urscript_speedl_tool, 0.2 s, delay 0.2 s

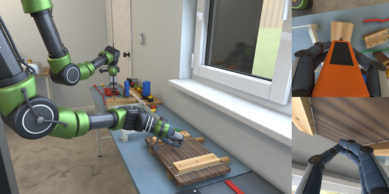R 134 430 733, 68 66 33, -67 38 63, 0, tips 0 -3 145, 12 5 146, -12 6 146. L -207 357 1286, 0 100 0, -15 0 99, 35, tips 0 27 144, 12 -26 146, -12 -26 146. Base. Camera 511, 0 31 95, 100 0 0

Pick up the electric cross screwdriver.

speedl(in_tool([0.000, 0.000, 0.000, 0.00, 0.00, 0.00]), a=5) # right
rq_move(255) # right
set_thumb([0.000, 0.000, 0.000]) # right
set_index([0.000, 0.000, 0.000]) # right
set_middle([0.000, 0.000, 0.000]) # right
speedl(in_tool([-0.002, 0.004, -0.179, 0.00, 0.00, 0.00]), a=5) # left
rq_move(213) # left
set_thumb([0.000, 0.000, 0.000]) # left
set_index([0.000, 0.000, 0.000]) # left
set_middle([0.000, 0.000, 0.000]) # left
set_base([0.000, 0.000, 0.00])
